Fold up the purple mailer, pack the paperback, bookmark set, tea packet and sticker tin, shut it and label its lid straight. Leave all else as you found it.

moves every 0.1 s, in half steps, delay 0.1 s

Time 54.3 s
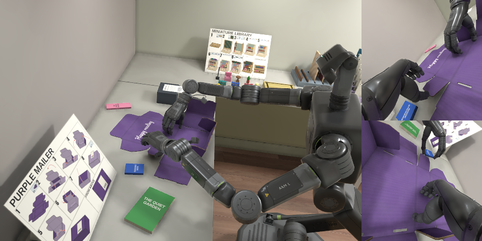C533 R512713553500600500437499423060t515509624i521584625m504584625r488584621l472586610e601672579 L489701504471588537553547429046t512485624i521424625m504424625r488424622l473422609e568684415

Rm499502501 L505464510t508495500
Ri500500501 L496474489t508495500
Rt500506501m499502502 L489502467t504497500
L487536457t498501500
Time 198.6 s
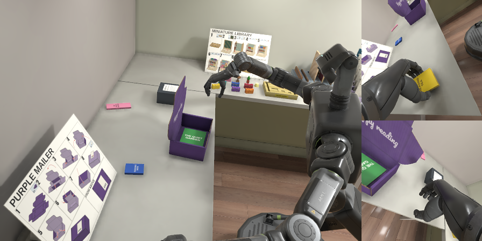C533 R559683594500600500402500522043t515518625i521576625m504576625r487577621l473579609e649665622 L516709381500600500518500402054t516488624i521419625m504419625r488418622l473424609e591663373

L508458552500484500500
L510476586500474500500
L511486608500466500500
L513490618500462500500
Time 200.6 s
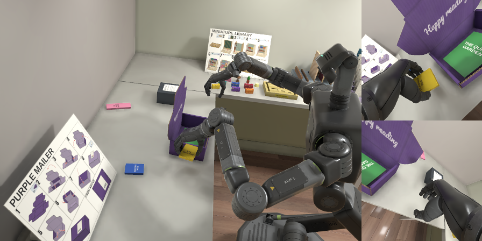C533 R560683594500600500402500522043t515518625i521576625m504576625r487577621l473579609e649665622 L526691493500600500594500466054t516488624i521419625m504419625r488418622l473424609e564670412

L515490619500488500500
L516494615500486500500
L514500603502488501500
L511510579502490501500
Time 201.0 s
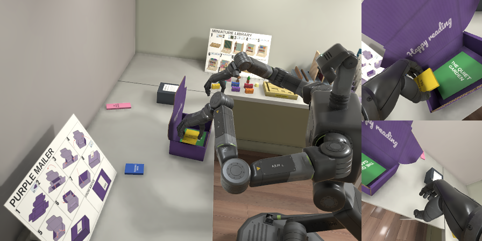C533 R560683594500600500402500522043t515518625i521576625m504576625r487577621l473579609e649665622 L528690517500600500597500475054t516488624i521419625m504419625r488418622l473424609e559669436

L507536546
L502562515
L502576501500500500500e508534494
L500568497
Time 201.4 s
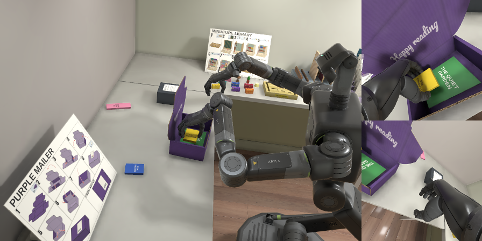C533 R560683594500600500402500522043t515518625i521576625m504576625r487577621l473579609e649665622 L529701524500600500597500477054t516488624i521419625m504419625r488418622l473424609e561674441

L500550497
L503534497
L503516497
hold
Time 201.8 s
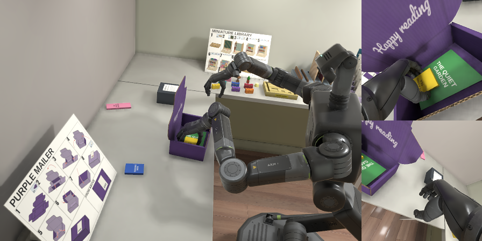C533 R560683594500600500402500522043t515518625i521576625m504576625r487577621l473579609e649665622 L529709524500600500597500477054t516488624i521419625m504419625r488418622l473424609e562678440

hold
hold
L501498498
L500500497
L501500496t499486499m500506499r500502499
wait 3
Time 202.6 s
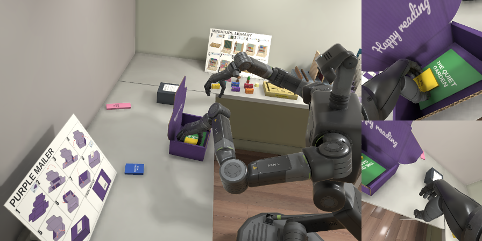C533 R560683594500600500402500522043t515518625i521576625m504576625r487577621l473579609e649665622 L529710523500600500597500477054t515488625i521420625m504419625r488418621l473424609e562678440

R504494517500514500500 Lt500493500i500503500m500503500r500501500
R507492538500530500500 Lt500500499i500500501m500500501r500500501
R509490550500538500500 Lt500501500i500499500m500499500r500499500l500499500
R510490552500540500500 L500498497t500501500i500498500m500498500r500498500l500498500
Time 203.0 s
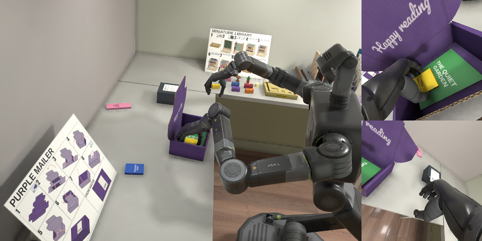C533 R560682599500600500406500534043t515518625i521576625m504576625r487577621l473579609e650664622 L529709523500600500597500477056t515490624i521419626m504419626r488418622l473424609e562678440

R510490552500540500500 L500488497t500501500i500497499m500497499r500497500l500497500
R510490552502540501500 L500472497t500502500i500497500m500496500r500497500l500496500
R509490550503540500500 L501450498t500507500i500492500m500492500r500492500l500488500
R510490552501540498500 L503432500t500509500i500490500m500491500r500491500l500485498
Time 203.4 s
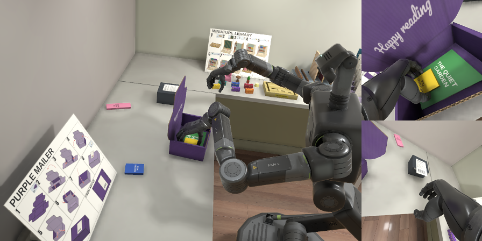C533 R562681611499600500420500559043t515518625i521576625m504576625r487577621l473579609e650663622 L529706523500600500597500477062t515492624i521416625m504415625r488415622l473419609e561676440

R510490552500540500500 L507416498500502500500
R510488552500540500500 L515410498500508500500t500503500i500497500e488452505
R509488548500538500500 L528412495500520500500
R508490542501534498500 L541420493500532500500
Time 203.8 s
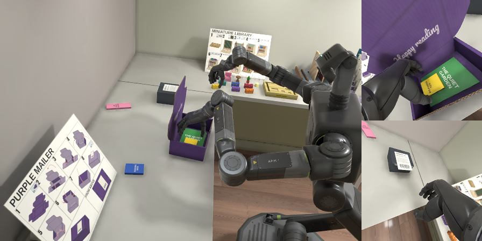C533 R564679622500600499440500580043t515518625i521576625m504576625r487577621l473579609e649662622 L531690523500600500596500473078t515500624i521407625m504407625r488407622l473406607e559667441

R506494527503522500500 L549424493500536500500
L552424492500538500500
L552426492500538500500
L551426494501538498500
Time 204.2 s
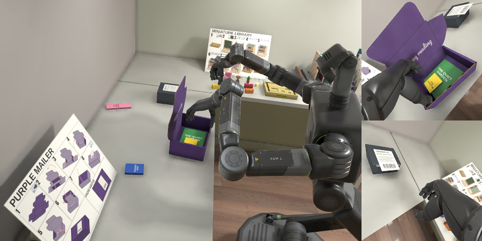C533 R565679627500600500451500587043t515518625i521576625m504576625r487577621l473579609e648662622 L540674522499600500586500450078t515500624i521407626m504407625r488407622l473406607e558661439

L551426494501538498500
L552426495500538500500e497458500
L552426495500536500500e498442493
L552426492500536500500e499440492
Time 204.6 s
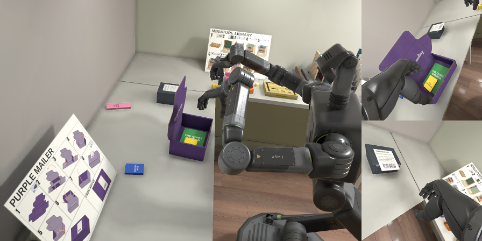C533 R565679627500600500451500587043t515518625i521576625m504576625r487577621l473579609e648662622 L551660522499600500570500428078t515500624i521407626m504407625r488407622l473406607e557652438

L552426492501538498500e502448501
L552428492500538497500e501464508
L545434494500534497500e502462510
L537444495500526500500e504454498
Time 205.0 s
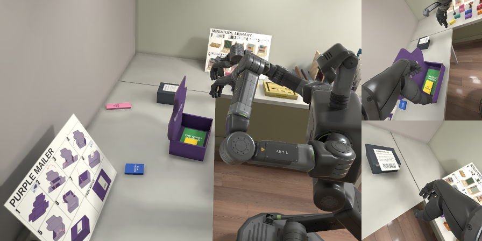C533 R565679627500600500450500587043t515518625i521576625m504576625r487577621l473579609e648662622 L561645521500600500549500413078t515500624i521407626m504407625r488406622l473406607e557643439

L522464496500516500500e504466493
L510486495e502486494
hold
hold
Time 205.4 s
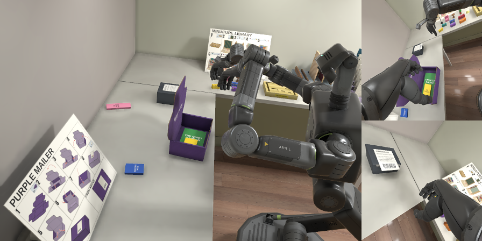C533 R565679627500600500450500587043t515518625i521576625m504576625r487577621l473579609e648661622 L565639520500600500540500408078t515500624i521407626m504407625r488406622l473406607e558638438

R501498498
hold
hold
R501494496
hold
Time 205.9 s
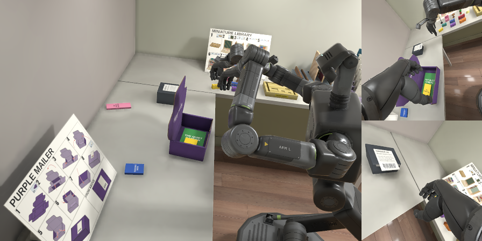C533 R565679627500600500450500587043t515518625i521576625m504576625r487577621l473579609e648661622 L565639520500600500540499408078t515500624i521407626m504407625r488406622l473406607e558638438

hold
hold
B501500501
B505498507
B512494519
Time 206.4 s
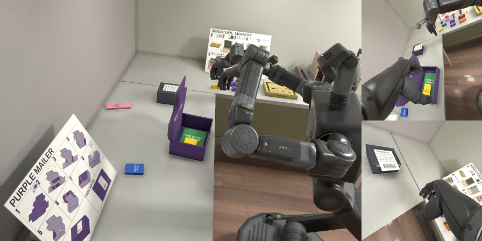C533 R564678626500600500450500587043t515518625i521576625m504576625r487577621l473579609e646661622 L565639520500600500540500408078t515500624i521407626m504407625r488406622l473406607e558638437

B521491533
B530488546
B537485556
L496500499 B542483564
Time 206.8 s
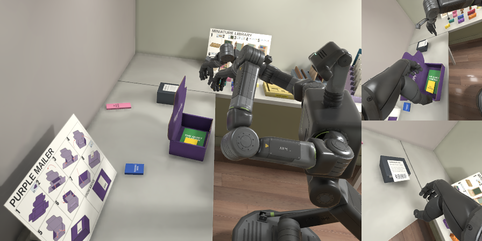C533 R540678621500600500441500581043t515518625i521576625m504576625r487577621l473579609e618662626 L553639515500600500550500414078t515500624i521407626m504407625r488406622l473406607e555638431

B546483570
B548482572
B548482573
B546483570
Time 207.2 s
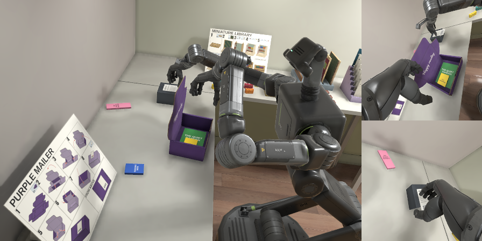C533 R497679603500600500425500566043t515518625i521576625m504576625r487577621l473579609e571661624 L532639503500600500568500426078t515500624i521407626m504407625r488406622l473406607e552638421

B542484564
B536486555
B529488545
B522491535
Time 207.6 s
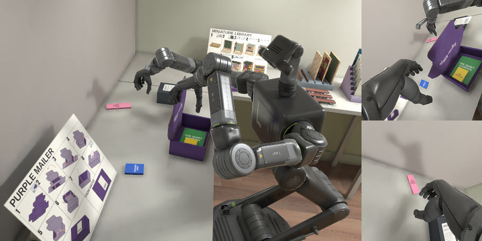C533 R463679580500600500414500551043t515518625i521576625m504576625r487577621l473579609e535661616 L516640488501600500580499440078t515500624i521407626m504407625r488406622l473406607e551638412

B514494522
hold
hold
hold
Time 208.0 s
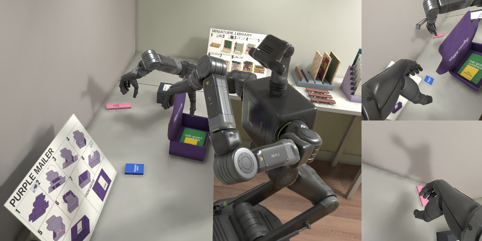C533 R454679572500600500411500546043t515518625i521576625m504576625r487577621l473579609e527661613 L512640483501600500583499445078t515500624i521407626m504407625r488406622l473406607e551638410

hold
hold
hold
hold
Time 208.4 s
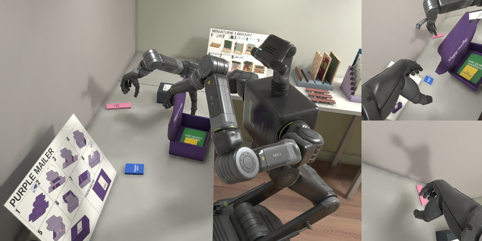C533 R454679572500600500411500546043t515518625i521576625m504576625r487577621l473579609e527661613 L512639483501600500583499445078t515500624i521407626m504407625r488406622l473406607e551638410

hold
R502498501500502500500t500499499m500501500 L501500498500502500500t500501500i500499500m500499500r500499500l500499499
R494506516500514500500t500494499i500506500m500506500r500506500l500506500 L487520497500510500500t500505500i500495500m500495500r500495500l500496498
R486518531500526500500t500488500i500512500m500512500r500511500l500511500 L470544498500520500500
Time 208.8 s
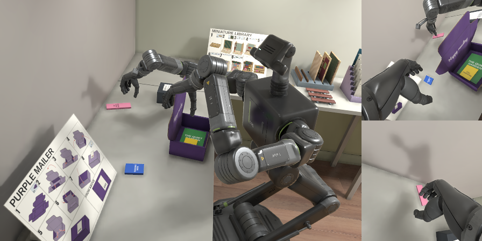C533 R454679572500600500412500547043t515518624i521576625m504576625r487577621l473579609e527662613 L512640483501600500582499443079t515500624i521406626m504406625r488406622l473406607e551640410

R480524541500534500500t500484500i500516500m500516500r500515500l500511499 L456564496500530500500l499495498
R477526544500538500500t500486500i500513500m500513500r500513500l500508498 L447574496502536501500
R478524547502540501500l500507498 L445580497502538501500
R479524548502540501500 L445580497502538501500
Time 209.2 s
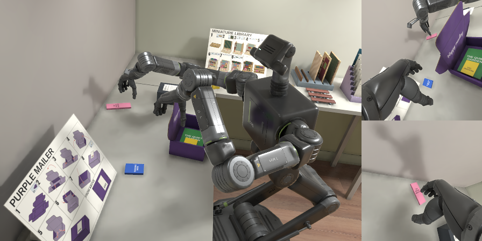C533 R449684581500600500426500567077t515501624i521593625m504593625r487593622l473592608e526663611 L502654483501600500568499427088t515505624i521402625m504402625r488402622l472402606e550652410

R480524547500538500500 L446578498500538500500
R479526545500538500500 L445580497499540502500
R478524547500538500500 L445580497500540503500
R476524546502538501500 L445580497502538501500
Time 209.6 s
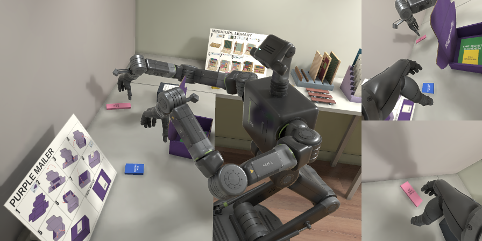C533 R444690591501600500447501585081t515498624i521594625m504595625r487595622l473596606e523664607 L490670482501600499545499411088t515505624i521402625m504402625r488402622l472401605e548661415

R479524545502538501500l500499500 L447578496502538501500
R481528539502536501500 L447578496500538503500
R489538528500524500500l499500500 L447578496500538503500
R495546514502512501500 L450576496499536502500
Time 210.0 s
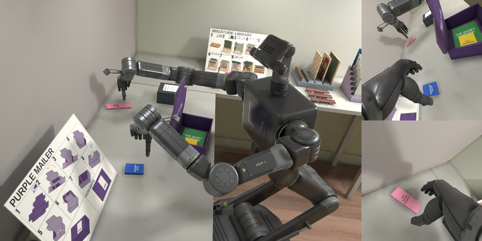C533 R440696600500600500471500596081t515498624i521594625m504595625r487595622l473595606e520665602 L478687482501600500520500402088t515505624i521402625m504402625r488402622l472401605e544665426

R502534504l500501500e501508498 L467572498499524502500
L486560498
L498536496500502503500
R503494497 L504512495
